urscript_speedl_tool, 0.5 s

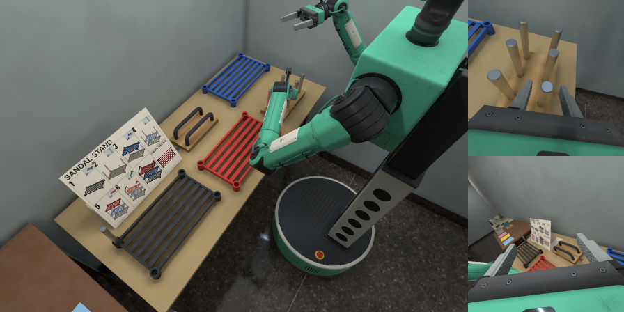R 224 573 1059, -93 15 -34, -30 24 92, 110. L 290 940 1070, 38 64 67, 86 1 -50, 50. Base. Camera 1074, 0 82 58, 100 0 0

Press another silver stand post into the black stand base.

speedl(in_tool([0.000, 0.000, 0.000, 0.00, 0.00, 0.00]), a=5) # right
rq_move(0) # right
speedl(in_tool([0.000, 0.001, 0.026, 0.00, 0.00, 0.00]), a=5) # left
rq_move(140) # left
set_base([0.000, 0.000, 0.000])
